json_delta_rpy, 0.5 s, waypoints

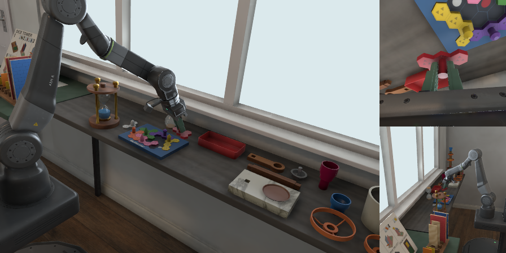R 546 -257 100, 37 -17 -91, 43 90 0, 15. Base. Camera -320 -842 604, 77 48 -43, 57 -82 9

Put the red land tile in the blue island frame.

{"arm": {"position": {"x": -6.6, "y": 43.2, "z": -0.6}, "rotation": {"roll": -0.1, "pitch": 0.0, "yaw": 33.4}, "grip": 0.00}}
